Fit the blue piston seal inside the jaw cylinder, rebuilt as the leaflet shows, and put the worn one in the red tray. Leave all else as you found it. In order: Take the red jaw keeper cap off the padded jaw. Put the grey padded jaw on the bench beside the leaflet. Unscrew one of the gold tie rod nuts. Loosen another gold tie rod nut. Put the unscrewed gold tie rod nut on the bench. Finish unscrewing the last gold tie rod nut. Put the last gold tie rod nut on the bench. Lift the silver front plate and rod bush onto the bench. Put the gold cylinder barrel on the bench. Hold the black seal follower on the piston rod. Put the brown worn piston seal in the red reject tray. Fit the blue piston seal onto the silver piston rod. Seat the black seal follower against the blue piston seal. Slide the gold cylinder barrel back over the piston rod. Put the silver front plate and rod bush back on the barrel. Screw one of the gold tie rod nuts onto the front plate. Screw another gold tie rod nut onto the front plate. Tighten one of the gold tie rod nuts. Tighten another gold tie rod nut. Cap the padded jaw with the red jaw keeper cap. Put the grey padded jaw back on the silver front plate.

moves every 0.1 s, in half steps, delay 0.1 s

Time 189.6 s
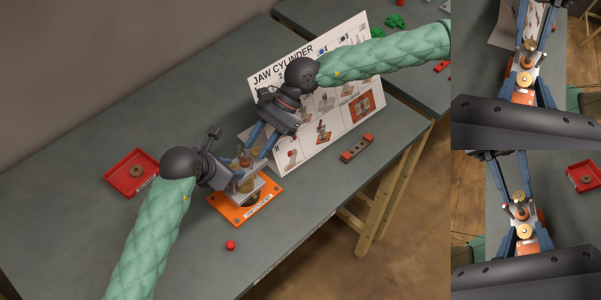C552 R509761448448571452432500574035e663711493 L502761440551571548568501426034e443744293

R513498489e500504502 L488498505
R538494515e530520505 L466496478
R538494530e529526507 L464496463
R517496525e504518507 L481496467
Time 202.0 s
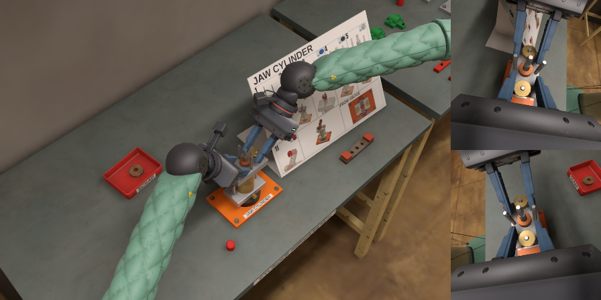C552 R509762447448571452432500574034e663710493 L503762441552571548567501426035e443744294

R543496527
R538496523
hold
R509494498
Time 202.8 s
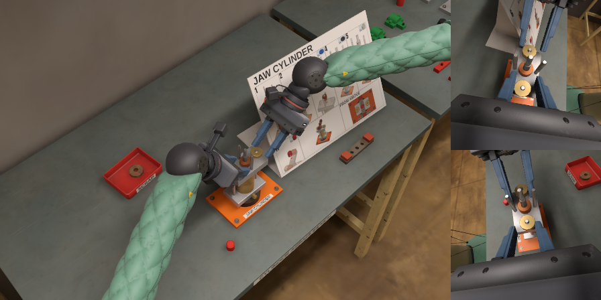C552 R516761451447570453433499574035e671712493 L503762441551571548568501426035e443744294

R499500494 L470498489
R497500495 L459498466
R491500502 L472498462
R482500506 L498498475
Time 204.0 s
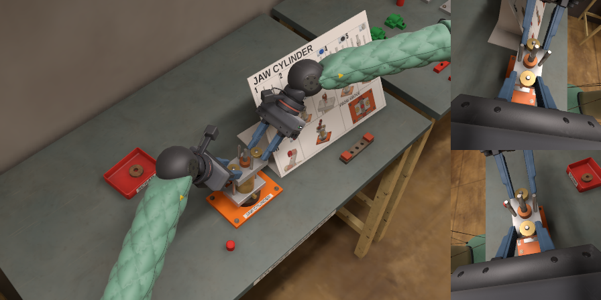C552 R514762451447570452433499574034e669713494 L498762437552571548567500426034e442746290

R474496490 L526496504
R458498467 L539498528
R471498468 L531498526
R494498482502500500500 L510498511500500500500
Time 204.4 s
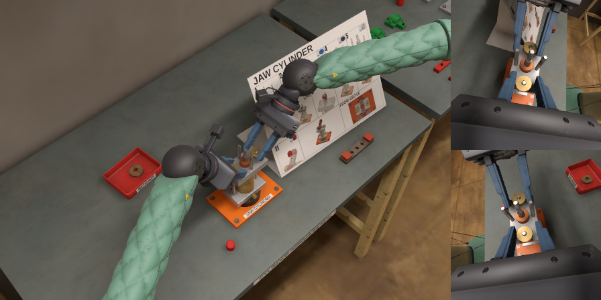C552 R509762448448571452432500574035e664710493 L502762440551571548568500426035e442745293

R513496499502488500500 L491496496500488500500
R520494509500476500500 L483494486502476500500
R515496508500482500500 L487496487502482500500
R506498501500492500500
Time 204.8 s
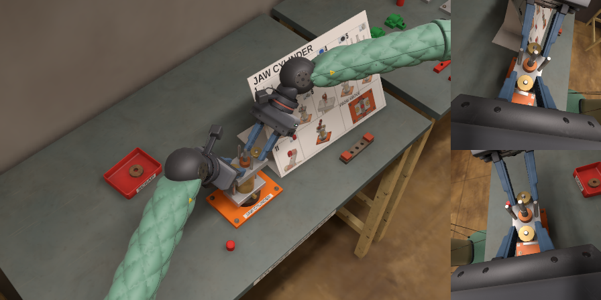C552 R511762449453571447425500566034e663712494 L500762439546571553575501434034e442743290

hold
hold
L501496496
hold
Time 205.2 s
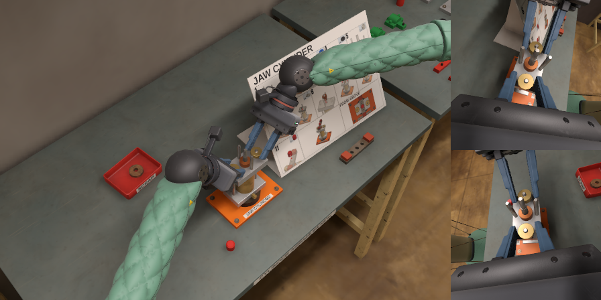C552 R512762449454571446424500565034e663713495 L500762439546571554576501434034e442743289

R501496496
L501496496
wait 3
R501496496500500500466 L501496496500500500466
hold
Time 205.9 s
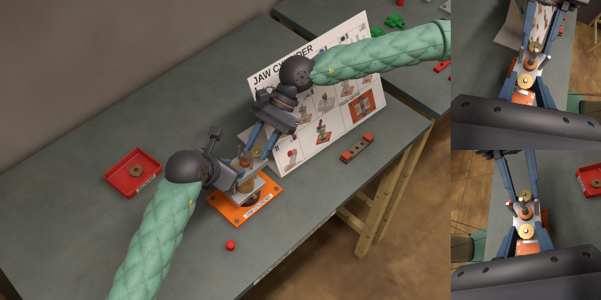C552 R512762449454571446424500565029e663713495 L500762439546571554576501434034e442743289

hold
hold
R501498496500508500500 L503498497500506500500e501508515
R500498498500520500500 L503498497500520500500e500524527
R500498498500530500500 L503498497500530500500
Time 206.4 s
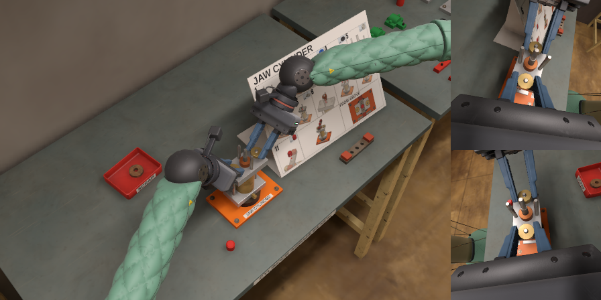C552 R512762449453571447425500567028e663713494 L500762439547571553575501433029e442743289

R500498498500534500500 L505498497500534500500
R500498498500528500500e504480491 L505498497500526500500
hold
hold
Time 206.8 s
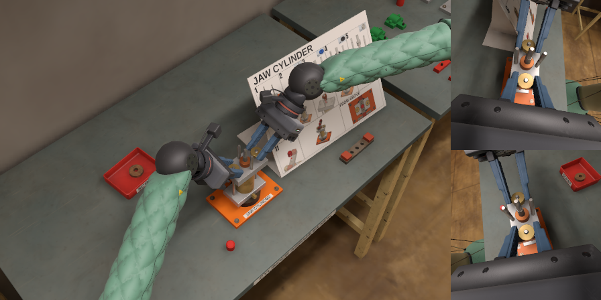C552 R511762449443570458440499580029e667708492 L500762439556571542560500420028e442748295

L503498497502504500500
hold
hold
R501496496500500500500 L503498497500502500500
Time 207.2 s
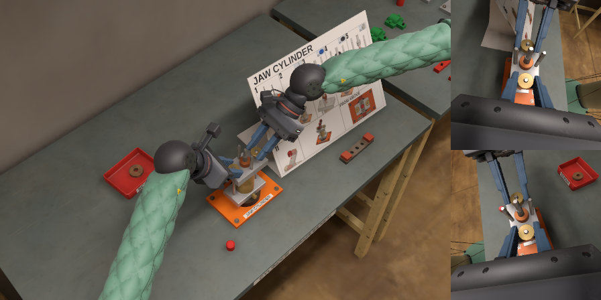C552 R511762449442570459441499581028e668708491 L500762439557571541558500419028e442748295

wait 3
R502496499500500500515 L505498497500502500516
hold
hold
L500496498
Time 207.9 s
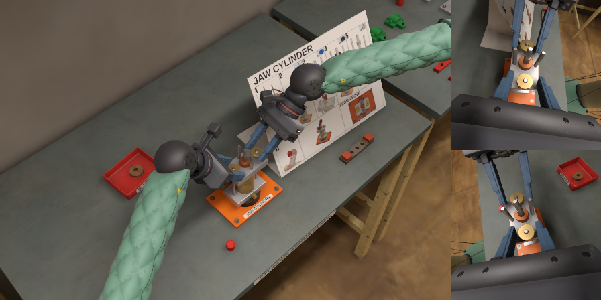C552 R511762449442570458441499581043e668708492 L501762439557571541558500418044e442748295

R506496501 L493494494
R520494511500504498500 L479492483
R538492521501504496500 L466492469500500502500
R555498528505500495500 L461496456494498509500
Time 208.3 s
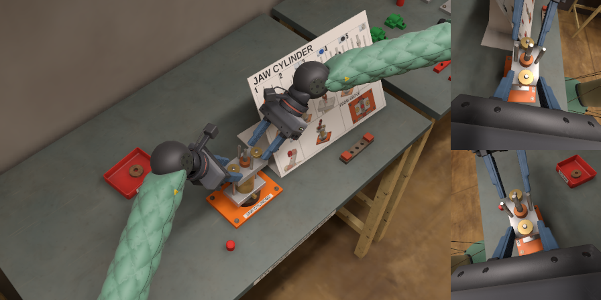C552 R516761452442571460443500582043e673709491 L497761436557571541558500418044e442749292

R568510533509498490500 L463506446488496516500
R578524533512496484500 L476518439483496521500
R585530533515496479500e540518497 L486530437479496526500e502464476
R591532534518496477500 L496538439477494529500e506456483
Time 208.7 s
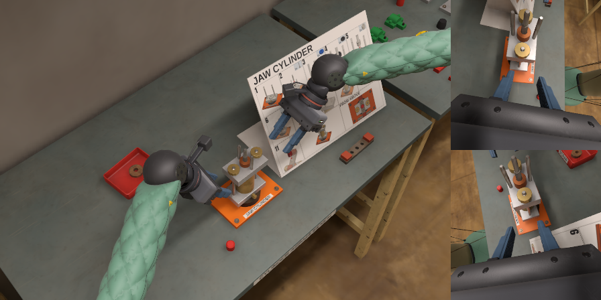C552 R532766459451579465441499580043e685713490 L491765424545583533560500420044e442743284

R594528537520496478500 L506542442477494529500e506462491
R596524535520494476500 L515548444477494529500e506468499
R596524535518494476500 L521552447475494529500e508466510
R595524535518496476500 L521552456477496527500
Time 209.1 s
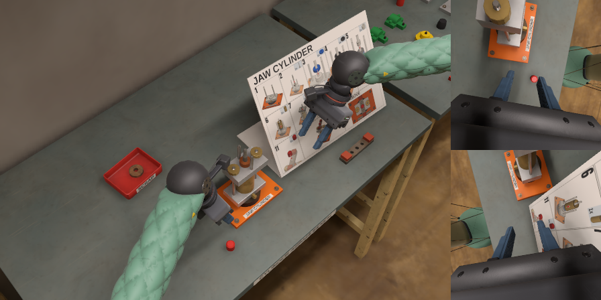C552 R550771466464589473438498578043e695717488 L493774414527594522563500423044e443736281

R594524537518496476500 L517554463477496527500
R595522535520496476500 L513556472477494527500
R595524535520496478500 L507554481480494524500
R587526531518496477500 L504538491486498517500
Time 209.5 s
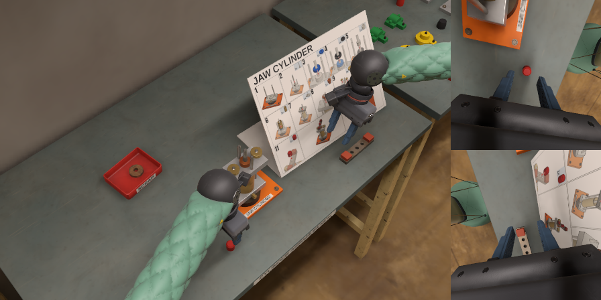C552 R572777475481597486435498576043e709727486 L496788407505600504567500426044e445729288

R576530528516496477500e523534499 L501526494491498510500
R555538519515496479500 L499510496497500505500
R536546513515496481500
R519544505511498486500 L500496498500500500500
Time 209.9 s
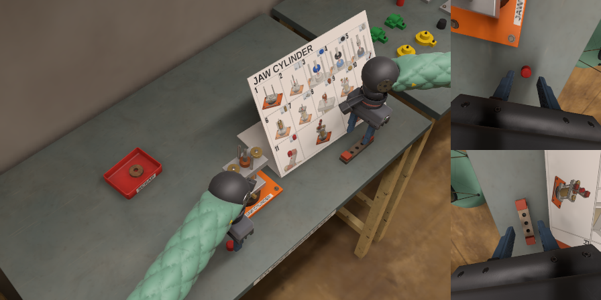C552 R585786480496600497433500574043e713733485 L496792406499600500567501426044e446728290

R508534500508498492500
R502516499505498495500
hold
hold
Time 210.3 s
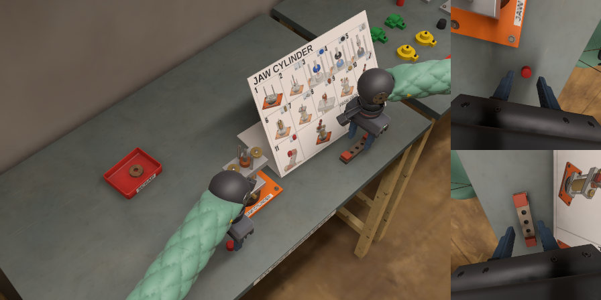C552 R586791481500600500432500574043e712732486 L496792406499600500567500426044e446728291

hold
hold
hold
L500500498
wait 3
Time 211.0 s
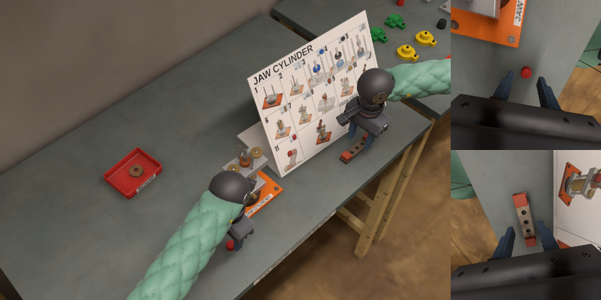C552 R586791481500600500432500574043e712732486 L496792407500600500567500426044e446728291

R501516496 L500512498e500506510
R500534498 L500528498e498512510
R500538500 L500532498
R500532500 L499528498
R501518496500502500500 L501514496
